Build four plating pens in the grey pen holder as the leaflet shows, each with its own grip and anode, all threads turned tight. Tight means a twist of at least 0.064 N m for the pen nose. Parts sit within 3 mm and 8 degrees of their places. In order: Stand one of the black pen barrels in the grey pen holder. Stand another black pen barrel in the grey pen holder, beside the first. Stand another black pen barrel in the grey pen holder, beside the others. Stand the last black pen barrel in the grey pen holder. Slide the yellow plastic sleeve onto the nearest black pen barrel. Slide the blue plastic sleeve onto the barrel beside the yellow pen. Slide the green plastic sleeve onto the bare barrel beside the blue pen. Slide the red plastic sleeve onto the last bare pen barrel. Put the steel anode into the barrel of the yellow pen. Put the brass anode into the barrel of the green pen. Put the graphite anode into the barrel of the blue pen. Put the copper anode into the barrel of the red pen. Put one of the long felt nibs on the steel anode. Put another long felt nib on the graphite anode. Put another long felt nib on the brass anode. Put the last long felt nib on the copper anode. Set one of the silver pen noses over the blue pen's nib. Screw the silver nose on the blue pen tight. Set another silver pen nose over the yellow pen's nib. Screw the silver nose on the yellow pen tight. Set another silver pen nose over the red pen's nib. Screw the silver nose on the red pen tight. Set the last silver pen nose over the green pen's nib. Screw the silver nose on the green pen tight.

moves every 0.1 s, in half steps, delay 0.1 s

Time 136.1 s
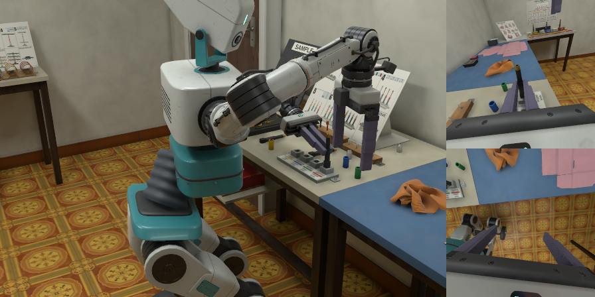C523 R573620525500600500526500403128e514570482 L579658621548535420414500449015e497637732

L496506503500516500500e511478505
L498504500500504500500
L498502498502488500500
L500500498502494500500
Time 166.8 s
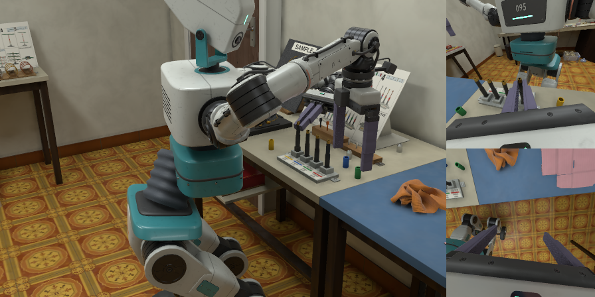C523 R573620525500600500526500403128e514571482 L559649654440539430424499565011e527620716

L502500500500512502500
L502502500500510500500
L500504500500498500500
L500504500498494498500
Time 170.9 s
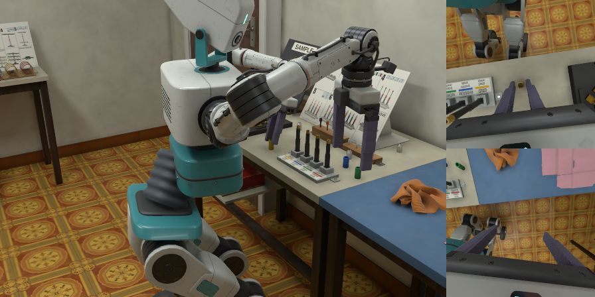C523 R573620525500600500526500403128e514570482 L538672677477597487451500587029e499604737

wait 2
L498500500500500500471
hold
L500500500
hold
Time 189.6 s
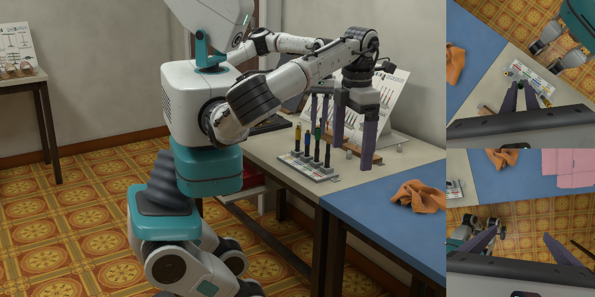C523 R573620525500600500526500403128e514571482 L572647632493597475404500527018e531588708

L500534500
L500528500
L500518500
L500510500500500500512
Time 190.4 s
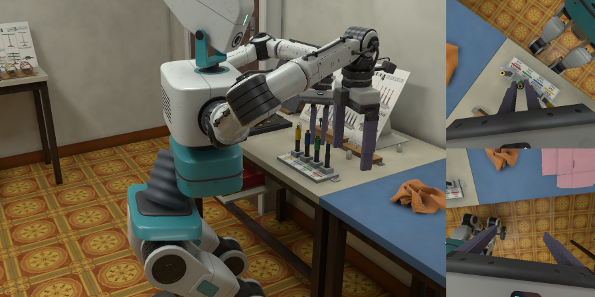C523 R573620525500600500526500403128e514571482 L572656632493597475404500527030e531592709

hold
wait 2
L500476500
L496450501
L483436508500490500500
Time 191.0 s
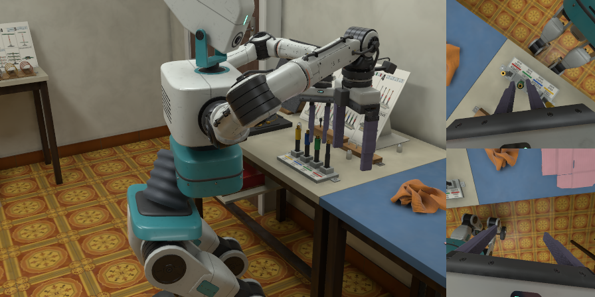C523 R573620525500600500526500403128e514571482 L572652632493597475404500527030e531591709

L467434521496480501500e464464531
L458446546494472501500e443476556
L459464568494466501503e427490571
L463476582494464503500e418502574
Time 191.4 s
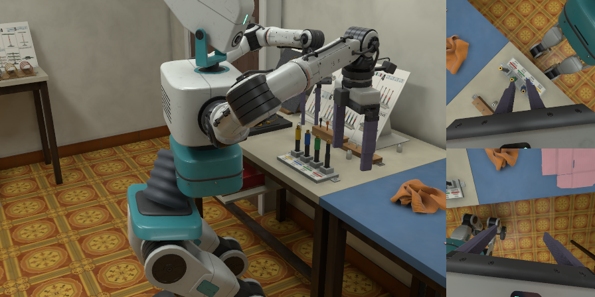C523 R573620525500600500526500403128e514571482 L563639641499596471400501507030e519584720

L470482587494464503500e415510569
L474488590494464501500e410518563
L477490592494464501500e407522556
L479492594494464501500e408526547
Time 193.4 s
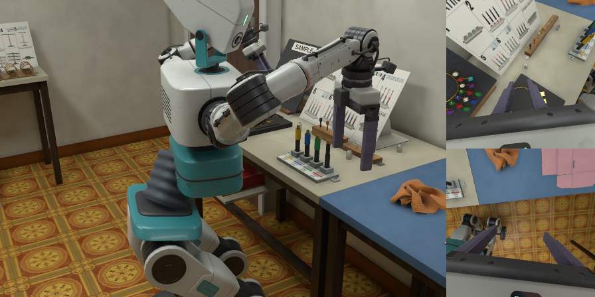C523 R573620525500600500526500403128e514571482 L545635744550585485471500404036e446610739

L492508602501464494500
L492510602501462494500
L492510602501462494500
L492510602501464494500
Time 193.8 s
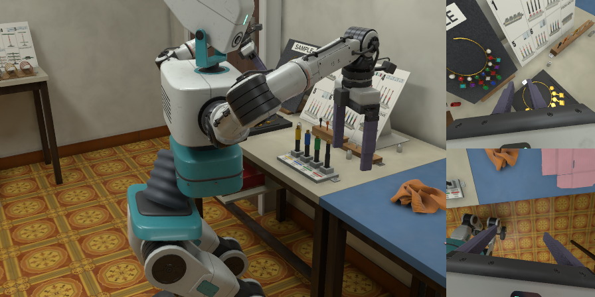C523 R573620525500600500526500403128e514571482 L543637766556583499498500400036e443612738

L492512602501464494500
L492514602503464494500
L494516602503462494500
L496518602503462494500
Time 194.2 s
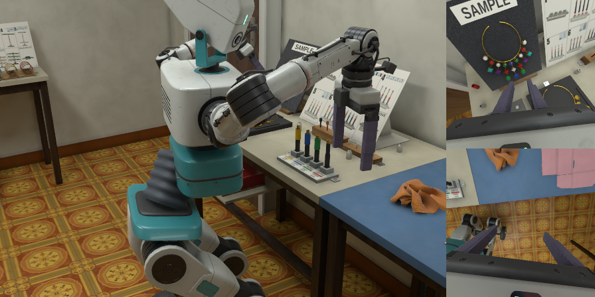C523 R573620525500600500526500403128e514571482 L541640789558580515525500403036e443611738

L496520602505464493500
L496522600505464493500
L498524599505464493500
L500528599505464493500
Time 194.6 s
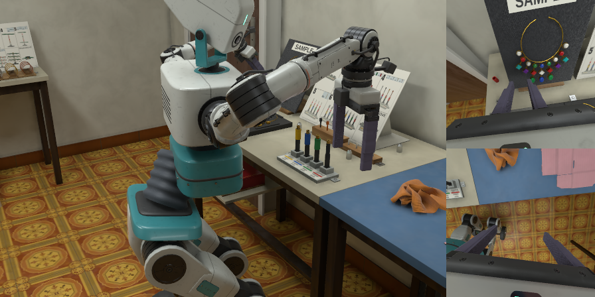C523 R573620525500600500526500403128e514571482 L539645814554577534553500415036e449609740

L501532597505462495500
L505538594505462495500
L510544587507464495500e564488509
L513550575507466495500e567492505
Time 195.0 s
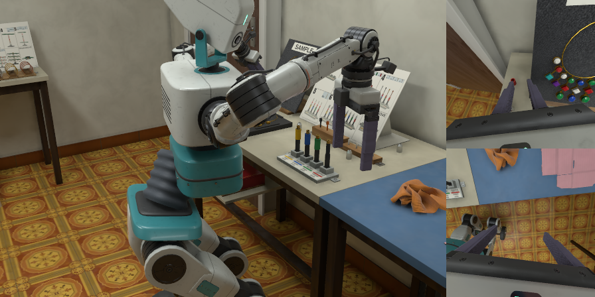C523 R573620525500600500526500403128e514571482 L539652832547574548572499431036e458607742

L516550558506470497500e569498502
L516544540506476497500e561506500
L516534524504484497500
L510518513502492500500
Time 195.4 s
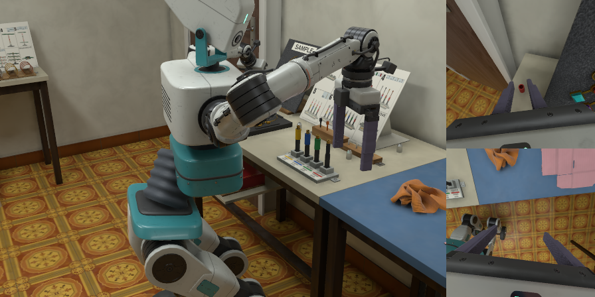C523 R573620525500600500526500403128e514570482 L542662843537571560585500447036e472607743

hold
hold
hold
hold
L498522498500500500493
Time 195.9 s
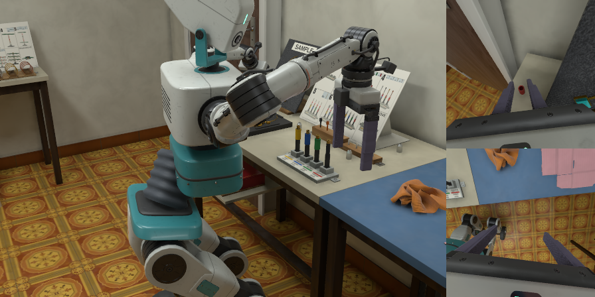C523 R573620525500600500526500403128e514570482 L543664844536571561586500449036e475607742

L498542498
L498550498
L500542498
L500524500
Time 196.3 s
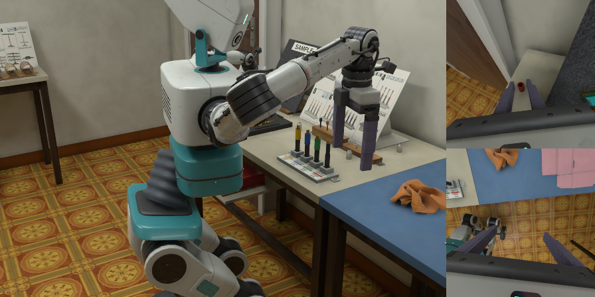C523 R573620525500600500526500403128e514570482 L542671844536571561586500449029e476610742

hold
hold
L500498498500498500471
hold
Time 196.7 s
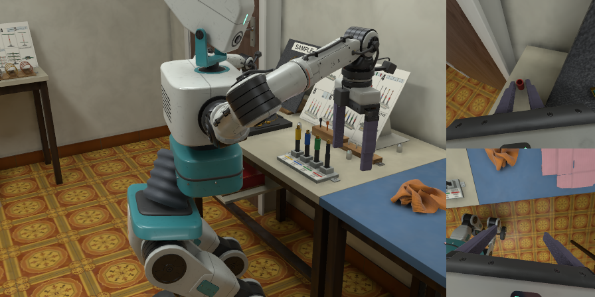C523 R573620525500600500526500403128e514570482 L542674844536571561586500449029e477611742

L500500500
hold
hold
hold
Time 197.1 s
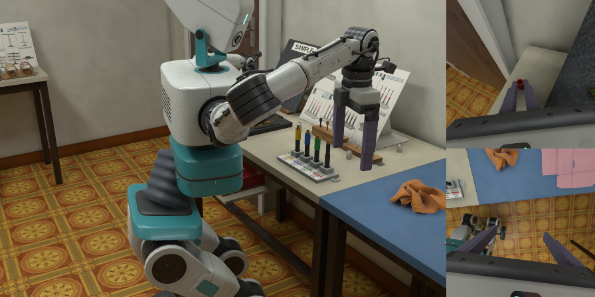C523 R573620525500600500526500403128e514570482 L542674844536571561586500449018e477611742

L492482487
L484460472500502500500
L482438456500504498500
L486430441500510498500
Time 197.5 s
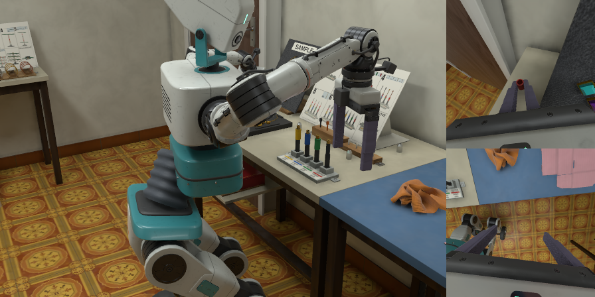C523 R573620525500600500526500403128e514570482 L540668840536571561586501449018e470608743

L502432425500518500500
L516440413498528500500
L527452403498532500500
L528462397498532500500e456516486
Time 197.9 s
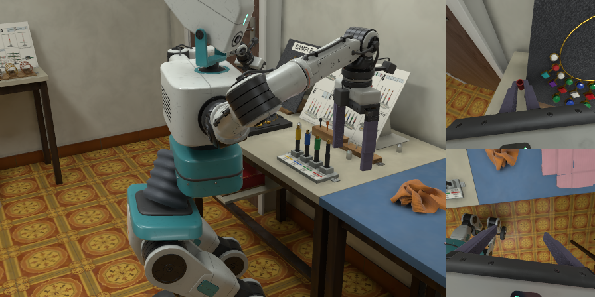C523 R573620525500600500526500403128e514570482 L541654823545570555577500436018e453608741

L530468395500532500500e464516489
L529472393498534500500e472516490
L529476391498534502500
L527480389498534500500
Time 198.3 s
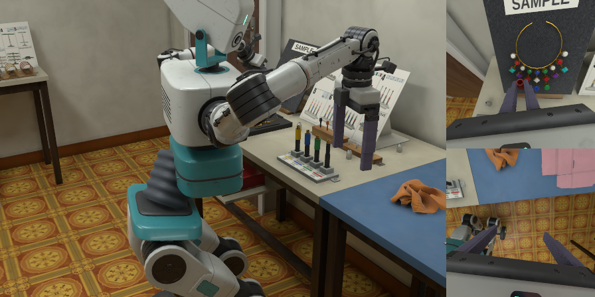C523 R573620525500600500526500403128e514570482 L548647800557570543560500420018e444612738

L527482389498534500500
L527484389498534500500
L529486387498534500500
L529486387498532500500e502504500
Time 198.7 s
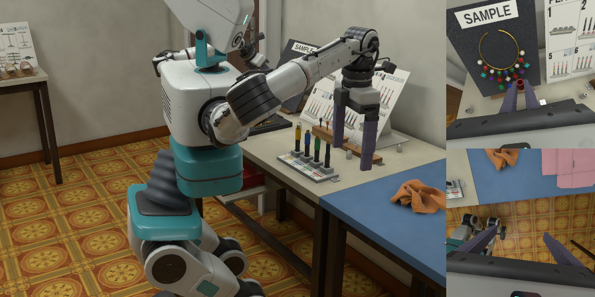C523 R573620525500600500526500403128e514571482 L554643777565570528539500408018e440613737

L527488387498532502500e508504503
L527490389500534500500
L525492387500534500500
L525490387498532500500
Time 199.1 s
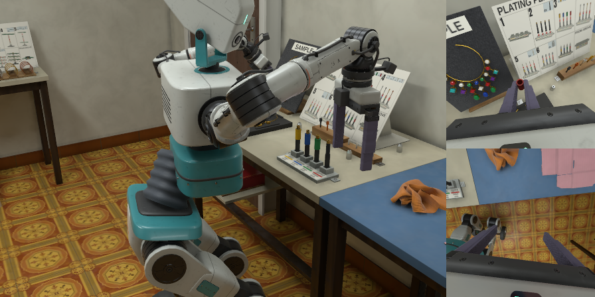C523 R573620525500600500526500403128e514570482 L559640752570570512516501401018e440614737

L525492389498532500500
L525494389498532500500
L523492390500532500500
L523492390500532500500
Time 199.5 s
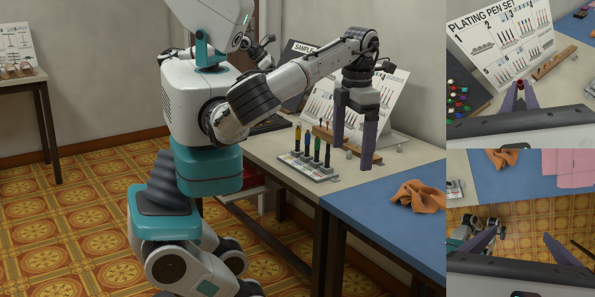C523 R573620525500600500526500403128e514571482 L565638728571571495492500400018e444611738

L523494388498532500500
L523496388498532500500
L521498390500532500500
L521498390500532500500
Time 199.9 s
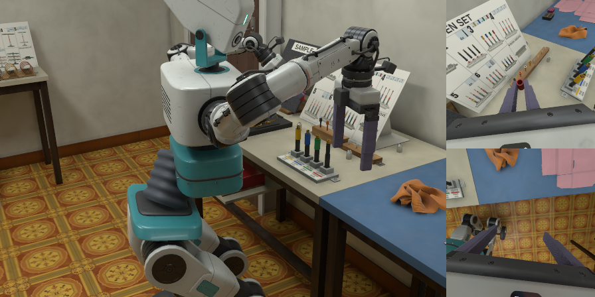C523 R573620525500600500526500403128e514571482 L570637703567571478469500405018e454607741

L521496390498532500500e565468503
L521498390498532498500
L521496392500532498500
L519500390500532500500
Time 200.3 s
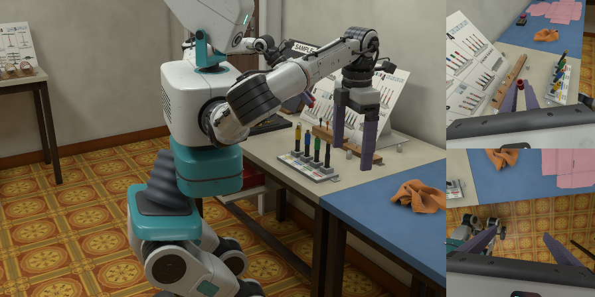C523 R573620525500600500526500403128e514571482 L575637679560571463447500415018e468601742

L519500392500532500500
L519502392498532500500
L519502392498532498500e587478474
L519502392500530498500e586478468
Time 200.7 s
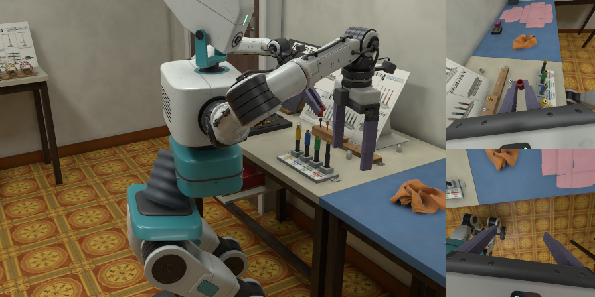C523 R573620525500600500526500403128e514570482 L579637655548571449428500431018e488595739

L516504401500528498500e582486464
L514504413498524500500
L511504436498518500500
L508506454500514500500
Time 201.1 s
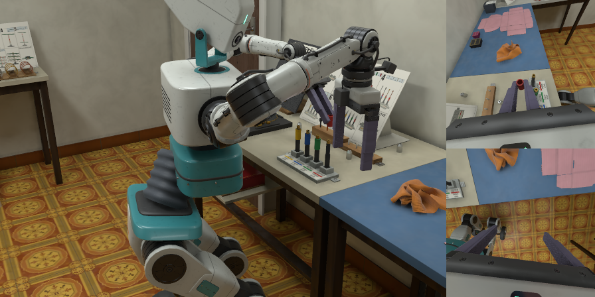C523 R573620525500600500526500403128e514570482 L583638633536571440415499448018e509592730

L505502475500508498500
hold
hold
hold
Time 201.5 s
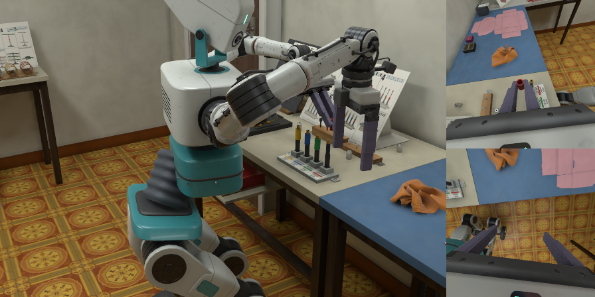C523 R573620525500600500526500403128e514570482 L584638630535571438413500451018e511592729

hold
L492504483
L483510464
L480512460
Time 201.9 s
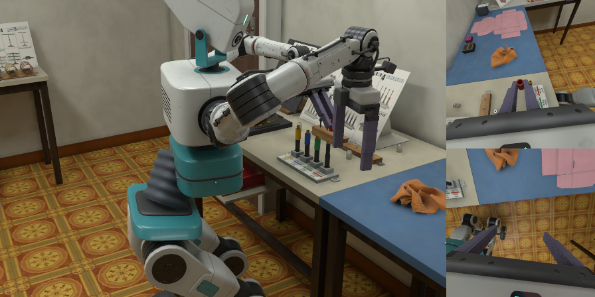C523 R573620525500600500526500403128e514571482 L582639627535571438413500451018e512592728

L483512466
L489514477
L494514485
L497516492
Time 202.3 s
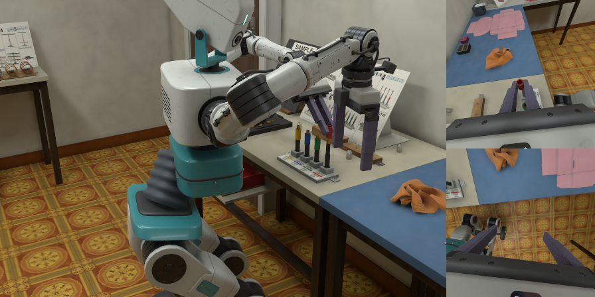C523 R573620525500600500526500403128e514570482 L579642621535571439413500451018e515591726

L498520498
L498514500
hold
hold
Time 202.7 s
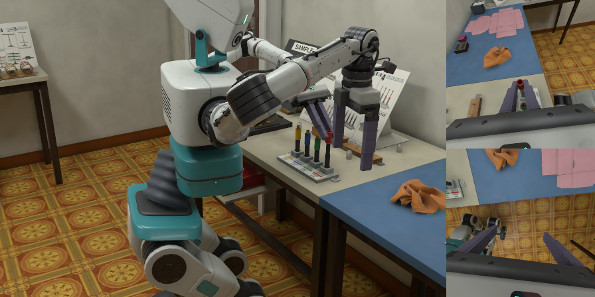C523 R573620525500600500526500403128e514571482 L579645620535571438413500451018e516592725

L502510500e502498498
L502520500e502498498
L500530500e502510502
L498534500e504516501
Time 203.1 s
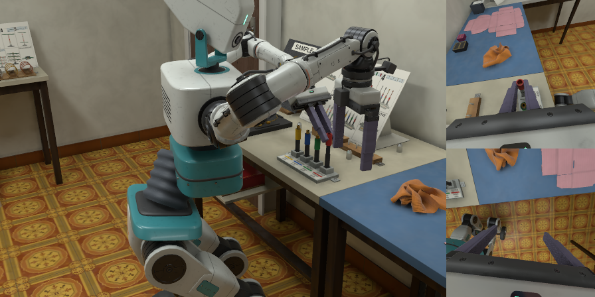C523 R573620525500600500526500403128e514571482 L579648620535571438413500451018e516592725

L500534502e504512499
L500528500
L500518500
L500510500500500500512
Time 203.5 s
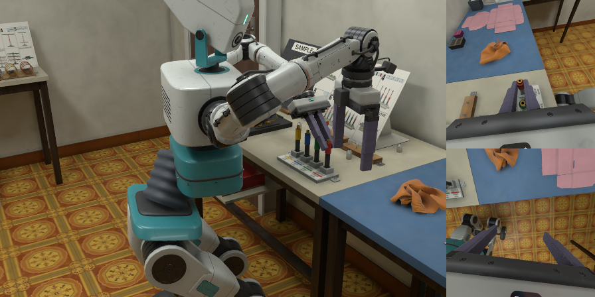C523 R573620525500600500526500403128e514571482 L579655620535571438413500451018e517595725

hold
L500502500
hold
hold
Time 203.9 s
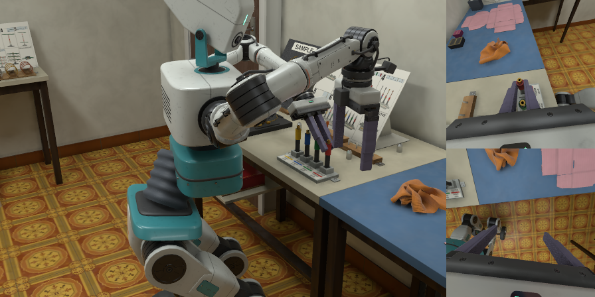C523 R573620525500600500526500403128e514571482 L579656620535571438413500451030e517595725

hold
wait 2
L500478500
L500454502
L506440517
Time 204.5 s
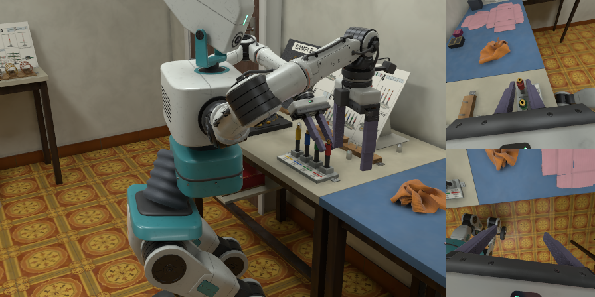C523 R573620525500600500526500403128e514571482 L579654620535571438413500451030e517595725

L513442538
L521460566502498502500
L528480585506494503500
L531496591513484508500
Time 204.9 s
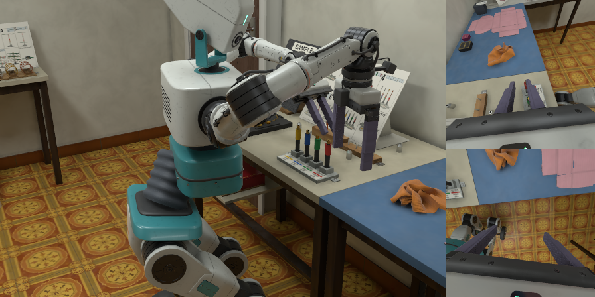C523 R573620525500600500526500403128e514571482 L582643629535571439413500450030e511593729

L529504591522472515500e490466497
L527510589527468520500e502458488
L526510587527466520500e510464482
L527514589525466523500e515470480
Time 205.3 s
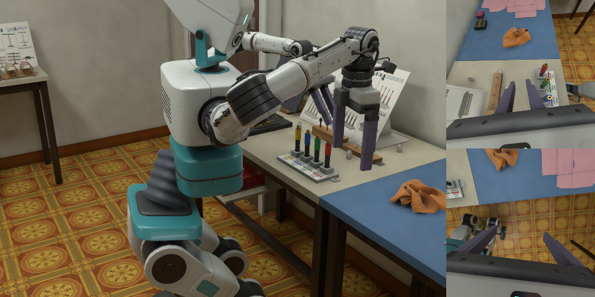C523 R573620525500600500526500403128e514570482 L588643649536582456423500436030e508588729

L525516589524468525500e521476477
L522518588522468525500e525478474
L520520584520466526500
L520524582518466528500
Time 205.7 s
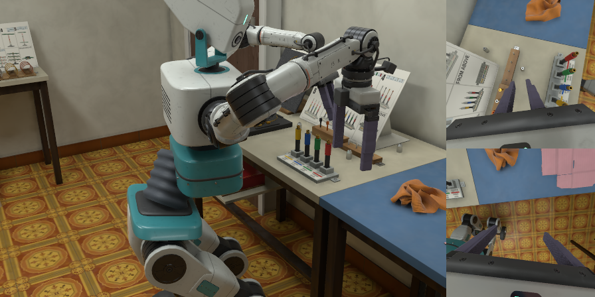C523 R573620525500600500526500403128e514570482 L593646668528594479441499419030e512583725

L519530580518468528500
L514534571516472526500
L510534555511474523500
L508532539508480517500
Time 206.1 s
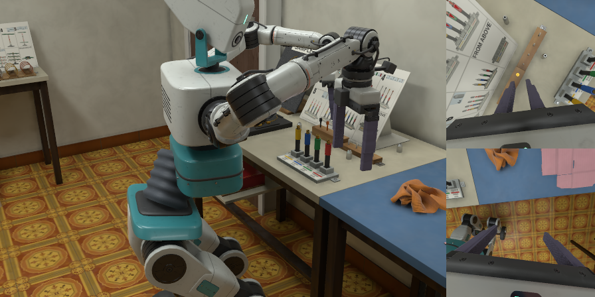C523 R573620525500600500526500403128e514570482 L597652685510599495462500407030e521583718

L506526525506486511500
L502516514503492506500
L501504504502498502500
hold
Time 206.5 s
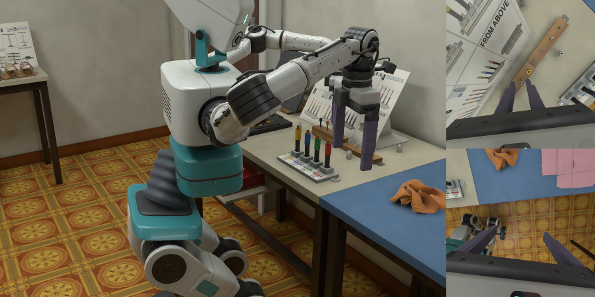C523 R573620525500600500526500403128e514570482 L598658691500600500473500404030e526586714

hold
hold
L500512500500500500491
L500524500
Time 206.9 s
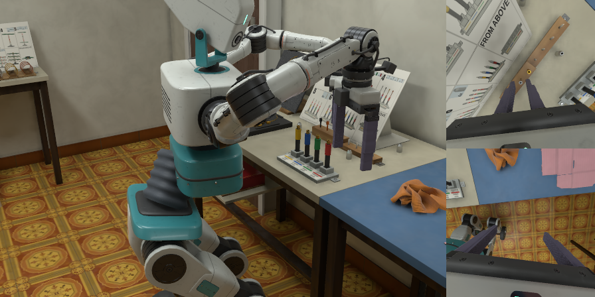C523 R573620525500600500526500403128e514570482 L598658691500600500473500404030e526585714

L500528500
L500522500
L500512500
hold
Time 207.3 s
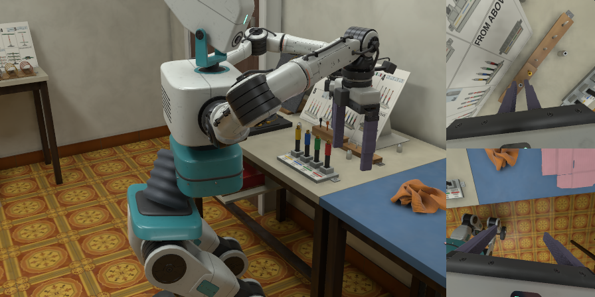C523 R573620525500600500526500403128e514571482 L598663691500600500473500404021e526588714

hold
L500500500500500500479
hold
hold
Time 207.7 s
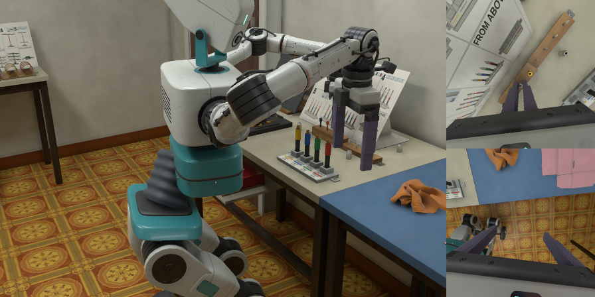C523 R573620525500600500526500403128e514571482 L598663691500600500473500404010e526588714

hold
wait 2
L500476500
L497452496500502500500
L482436486500510500500
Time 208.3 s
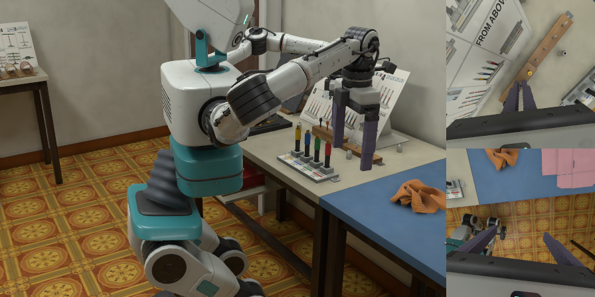C523 R573620525500600500526500403128e514571482 L598660691500600500473500404010e526587714

L464434475500518500500
L449440465500526500500e466462515
L437450456498534502500e466464515
L431458451498536502500
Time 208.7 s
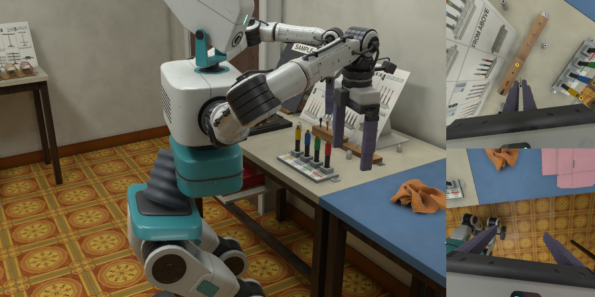C523 R573620525500600500526500403128e514570482 L587645684501600500454501411010e519578717

L428460449500536502500
L428462448500536502500
L430464445498536502500
L431468443498536502500
